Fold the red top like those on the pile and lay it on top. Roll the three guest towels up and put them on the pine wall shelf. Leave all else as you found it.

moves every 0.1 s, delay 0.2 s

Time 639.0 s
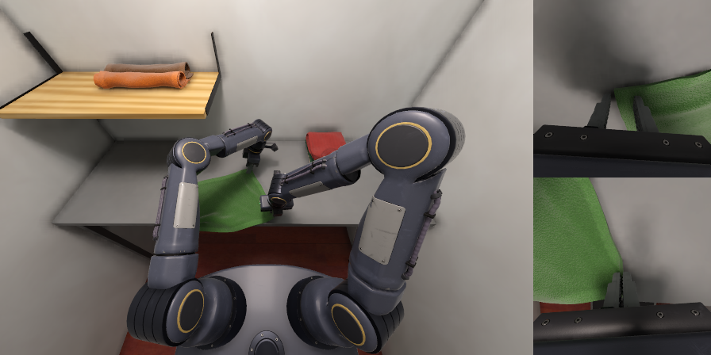C552 R505658332492598521599505512003e551538296 L476661389471596497510500401033e446583331 E500552

L500502499500500500496
hold
hold
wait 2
L499502500501500500497
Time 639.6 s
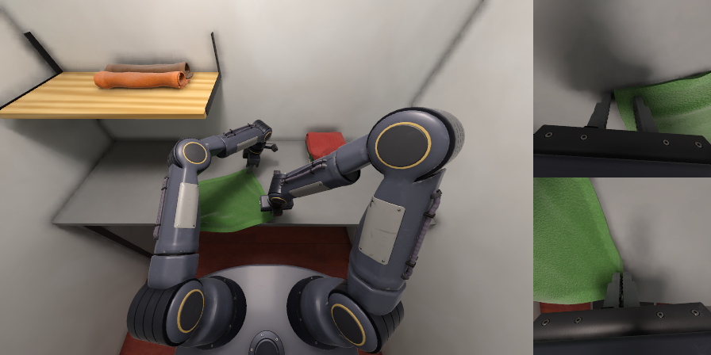C552 R505658332492598521599505512003e551538296 L476661389471596496510499401029e447583332 E500552

hold
hold
L500502499501500500497
hold
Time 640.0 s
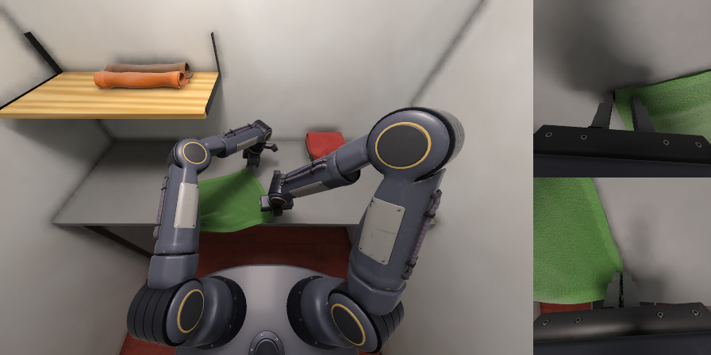C552 R505658332492598521599505512003e550538297 L476661389471596496510499401027e446583332 E500552

L500502498501500500494
hold
L500502498500500500494
L500502497
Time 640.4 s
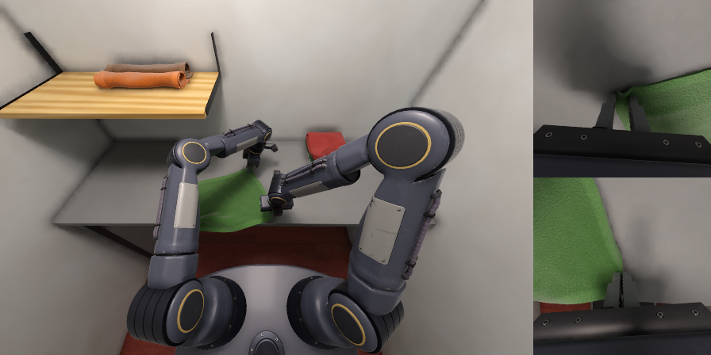C552 R505658332492598521599505512003e551538296 L476661388471596497510500401018e446582331 E500552

L500502497500500500493
L500502497501500500493
L500502497
L500502497500501500500
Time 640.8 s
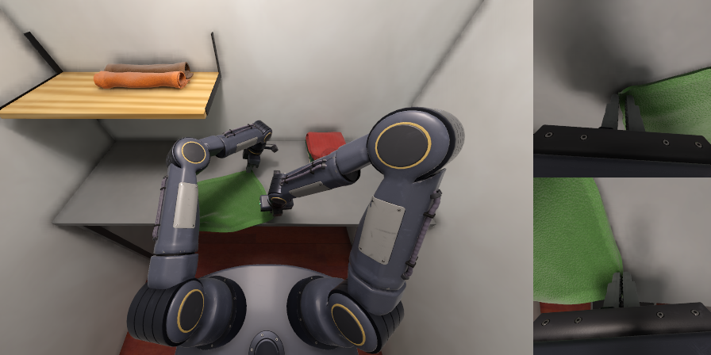C552 R505658332492598521599505512003e551538296 L476661388471596497511500401005e446582331 E500552

hold
hold
hold
hold
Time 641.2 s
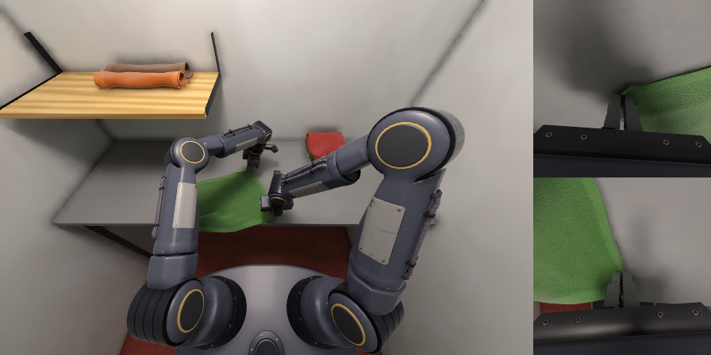C552 R505658332492598521599505512003e551538296 L476661387471596497510500400005e446581331 E500552

R512498502500498500500 L500499488504496498500
R525496505501497500500 L500495477508493496500
R531493505501496500500 L499491470511491494500
R529492505502496500500 L499488471511491494500
R526490506502496500500 L499485474510491493500e476472481
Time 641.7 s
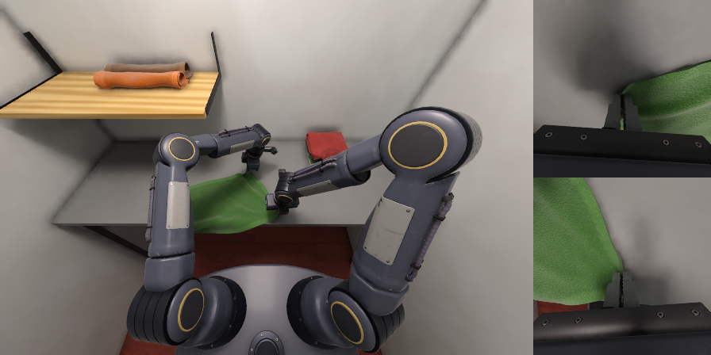C552 R514656334491597521599505516003e557537294 L476659379476597506520511403004e438573327 E500552

R524489505502496500500 L499484476510491493500e479475480
R520487505502496500500 L499482477510491493500e481474478
R514486504502497500500 L499482477509491493500e484475477
R510484504503497500500 L499480478509491492500
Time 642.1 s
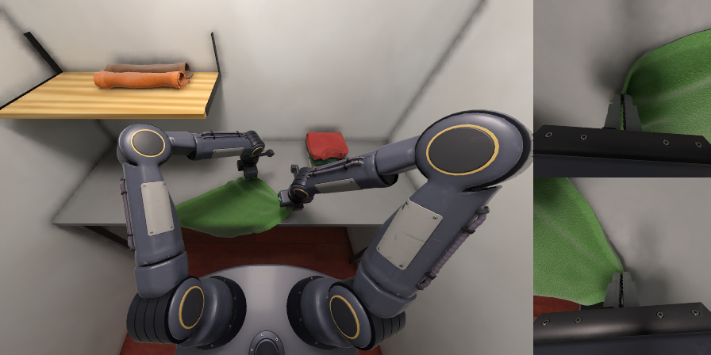C552 R523651336490597524598505522003e567536289 L476652369484597518533522408004e430561318 E500552

R507482503504497500500 L498479479509491492500
R506478503505497500500 L498475480509491491500
R506475503506497500500 L497473481509492490500
R505472504507497500500 L496471481509492490500
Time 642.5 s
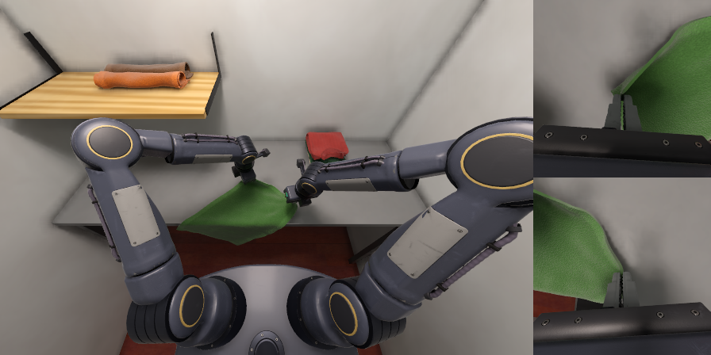C552 R526643338489595529597504526003e572534281 L475643361493595529548529417004e424550307 E500552

R504469503508497500500 L496468481508491490500
R503466503509497500500 L497466482508491490500
R503466502509497500500 L497466484507492490500
R503464502509497500500 L498464485507493490500
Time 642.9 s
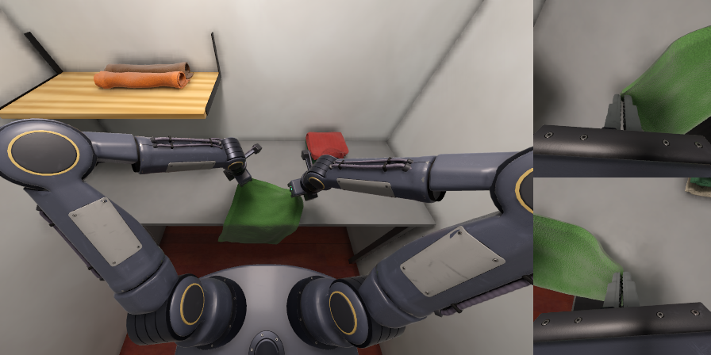C552 R528632340487592537596501529003e575531270 L473632355501592539560531426004e419540290 E500552

R503464502510498500500 L498464487507494491500
R502464501509498500500 L498464488508494492500
R502464501509498499500 L498464489508494492500
R501464500509498499500 L499464490507495493500
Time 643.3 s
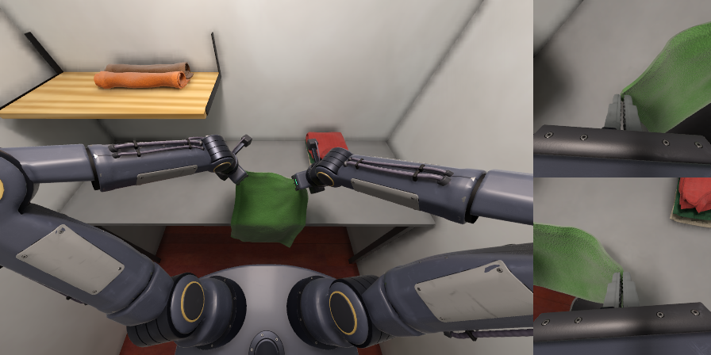C552 R529616341486586550594497533003e578530256 L472616349509586551572530437004e417533271 E500552

R500465500509498499500 L500465492507495494500
R501464499508499499500 L500464493507496494500
R501463499508499499500 L500463492508496494500
R501462499509499499500 L499462492508496495500
